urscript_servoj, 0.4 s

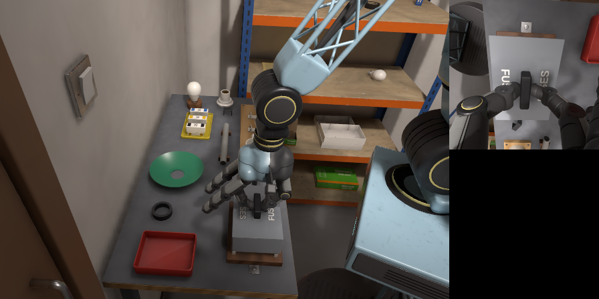R joints -16 6 12 144 -3 30 7, 385 172 116, 1 1 -100, 92 40 1, 9, tips 0 -15 175, 30 116 164, 0 17 178, -30 116 164. Torso joints 485. Camera 244 669 676, 33 -71 -62, -89 -45 3
servoj([-0.2801, 0.1020, 0.2149, 2.5083, -0.0452, 0.5215, 0.1226])
rq_move(241)
set_thumb([0.000, -0.015, 0.175])
set_index([0.030, 0.116, 0.164])
set_middle([0.000, 0.017, 0.178])
set_ring([-0.030, 0.116, 0.164])
set_torso([0.485])

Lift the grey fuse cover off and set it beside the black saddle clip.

servoj([-0.2182, -0.0124, 0.1725, 2.4690, 0.0050, 0.6728, -0.0244])
rq_move(255)
set_thumb([0.000, 0.015, 0.158])
set_index([0.030, 0.106, 0.171])
set_middle([0.000, -0.031, 0.147])
set_ring([-0.030, 0.106, 0.171])
